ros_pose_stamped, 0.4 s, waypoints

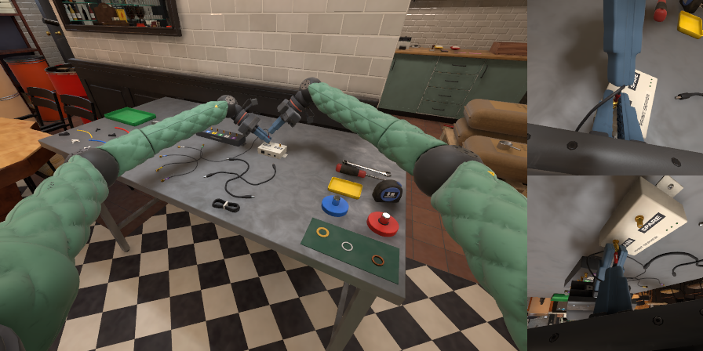R 951 227 87, -21 64 -74, -87 -47 -15, 0. L 947 242 47, 0 -82 -58, -100 -1 1, 7. Camera 152 29 464, 77 23 -59, 28 -96 0
right_pose: {position: {x: 0.9514, y: 0.2268, z: 0.0873}, orientation: {x: -0.813, y: 0.456, z: 0.267, w: 0.243}}
right_gripper: {position: 0.0000}
left_pose: {position: {x: 0.9467, y: 0.2420, z: 0.0472}, orientation: {x: 0.633, y: -0.623, z: 0.322, w: 0.327}}
left_gripper: {position: 0.0074}

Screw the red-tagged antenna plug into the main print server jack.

right_pose: {position: {x: 0.9509, y: 0.2276, z: 0.0877}, orientation: {x: -0.813, y: 0.457, z: 0.267, w: 0.243}}
left_pose: {position: {x: 0.9486, y: 0.2424, z: 0.0473}, orientation: {x: 0.603, y: -0.651, z: 0.314, w: 0.339}}
left_gripper: {position: 0.0177}
